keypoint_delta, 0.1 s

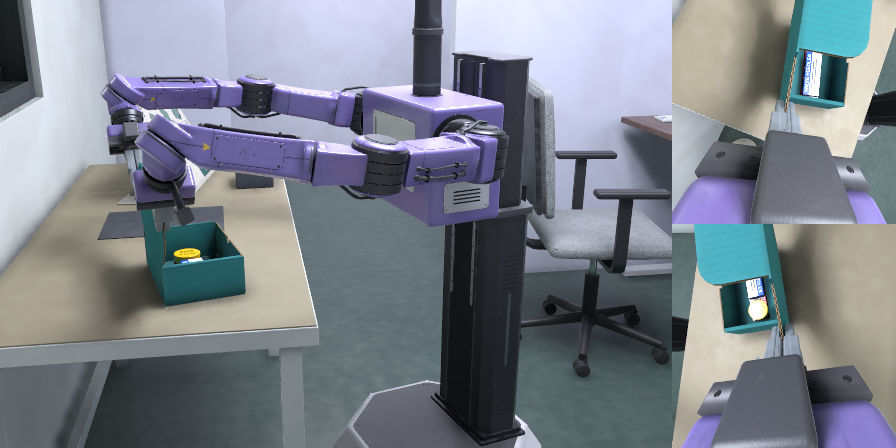R -432 403 1578, 23 79 -57, -93 0 -36, 6. L -311 402 1268, -23 78 58, 93 0 36, 2. Base. Camera 585, 0 31 95, 100 2 0

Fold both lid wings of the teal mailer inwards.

R509502503482501493492500500 L511503506482502493492502493 B500500500
